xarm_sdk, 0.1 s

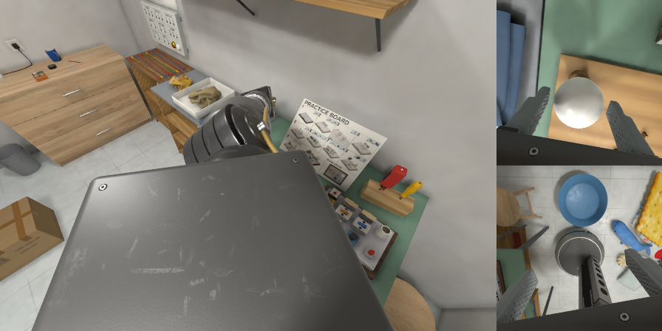R 310 -400 544, 0 0 -100, -64 -77 0, 110. L 244 838 98, 0 -1 -100, 56 -83 0, 72. Base. Head 80 52. Camera 64 74 823, 11 60 -79, 98 -17 0
right.set_servo_cartesian([310.0, -399.7, 544.2, 179.9, 0.3, -40.1])
right.set_gripper_position(850)
left.set_servo_cartesian([243.9, 838.4, 97.5, 179.8, 0.2, 34.2])
left.set_gripper_position(556)
base.move(0.0, 0.0, 0.0)
head.move(79.9, 52.2)

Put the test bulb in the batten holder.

right.set_servo_cartesian([309.6, -399.9, 544.3, 179.9, 0.3, -40.1])
left.set_servo_cartesian([244.1, 839.4, 81.3, 180.1, -0.2, 34.2])
base.move(0.0, 0.1, 0.0)
